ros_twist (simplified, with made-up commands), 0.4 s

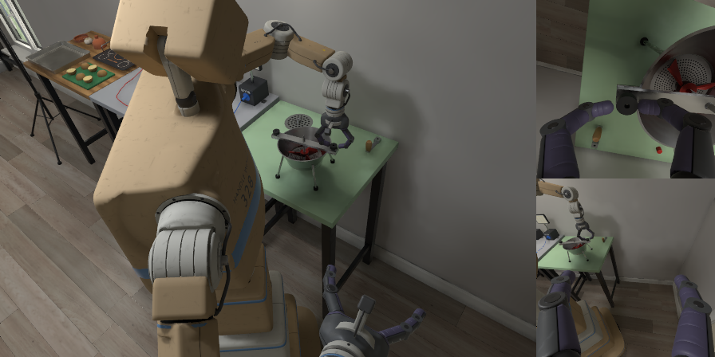R 301 -301 465, 44 80 -41, 84 -53 -12, 126, tips 0 -74 146, 0 74 147. L 351 421 152, -1 0 -100, -92 39 0, 27, tips 0 22 130, 0 -22 130. Base. Camera 185 -606 1046, -5 71 -70, 99 -3 -10

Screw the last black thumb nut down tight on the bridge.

right_twist: {linear: {x: 0.000, y: 0.000, z: 0.000}, angular: {x: 0.00, y: 0.00, z: 0.00}}
right_gripper: {position: 0.126}
right_thumb: {thumb_x: 0.000, thumb_y: 0.000, thumb_z: 0.000}
right_index: {index_x: 0.000, index_y: 0.000, index_z: 0.000}
left_twist: {linear: {x: -0.002, y: -0.001, z: -0.001}, angular: {x: 0.00, y: 0.00, z: -0.10}}
left_gripper: {position: 0.023}
left_thumb: {thumb_x: 0.000, thumb_y: 0.010, thumb_z: 0.001}
left_index: {index_x: 0.000, index_y: 0.013, index_z: 0.000}
cmd_vel: {linear: {x: 0.000, y: 0.000}, angular: {z: 0.000}}
